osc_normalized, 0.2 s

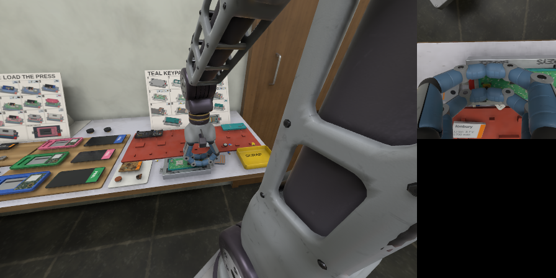R 594 -79 37, -7 5 -100, 52 86 1, 0, tips 18 -7 130, 18 6 131, -18 6 130, -18 -6 130. Base. Head -41 34. Camera 313 132 368, 63 -54 -56, -66 -76 0

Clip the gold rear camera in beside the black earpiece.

[0.002, -0.001, -0.031, 0.000, 0.000, 0.000, 1.00, 0.000, 0.000, 0.000, 0.000, 0.000, 0.000, 0.000, 0.000, 0.000, 0.000, 0.000, 0.000, 0.000, 0.000, 0.000, 0.000, 0.000]
